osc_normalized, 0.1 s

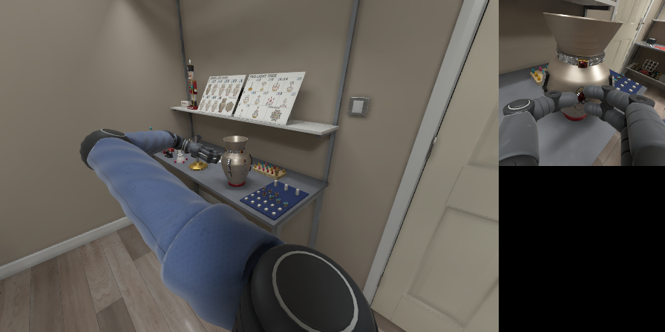R 546 -998 916, -88 -30 -37, -34 94 4, 9, tips 0 -19 158, 15 12 160, -15 14 160. Base. Head -72 22. Camera 84 -95 1284, 28 -88 -39, -95 -31 0

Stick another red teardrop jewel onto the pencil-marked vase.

[-0.014, -0.005, -0.006, 0.000, 0.000, 0.000, 1.00, 0.000, 0.000, 0.000, 0.000, 0.000, 0.000, 0.000, 0.000, 0.000, 0.000, 0.000, 0.000, 0.000, 0.000]
